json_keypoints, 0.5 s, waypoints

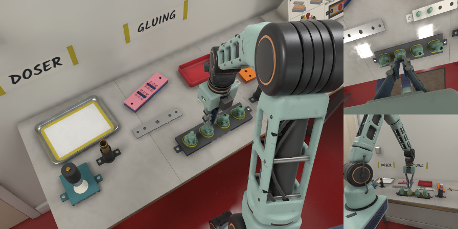R 393 -172 89, 1 1 -100, 1 -100 -1, 11. Base. Camera 37 204 906, 45 -29 -84, -52 -85 1
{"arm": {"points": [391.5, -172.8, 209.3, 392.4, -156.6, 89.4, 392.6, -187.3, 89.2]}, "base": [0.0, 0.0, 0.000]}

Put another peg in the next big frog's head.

{"arm": {"points": [391.4, -172.8, 206.1, 392.3, -150.0, 86.3, 392.6, -193.9, 85.9]}}
